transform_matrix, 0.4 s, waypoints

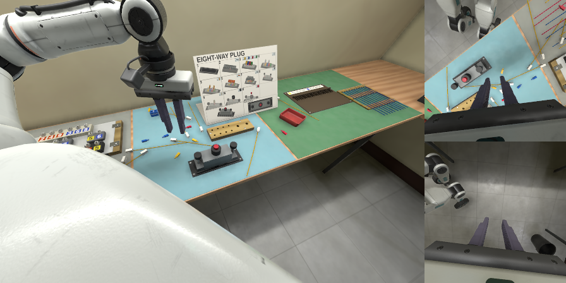R 360 -420 147, 0 0 -100, 74 -67 0, 38. L 344 297 180, 0 0 -100, -43 90 0, 29. Base. Head 31 50. Camera 136 40 486, 55 34 -76, 52 -85 0
right matrix: 0.667 0.745 0.002 0.360 0.745 -0.667 -0.001 -0.420 0.001 0.002 -1.000 0.147; gripper: 0.038
left matrix: -0.902 -0.432 0.002 0.344 -0.432 0.902 0.003 0.297 -0.003 0.001 -1.000 0.180; gripper: 0.029
base: 0.000 0.000 0.000
head: 0.549 0.870

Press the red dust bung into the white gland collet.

done
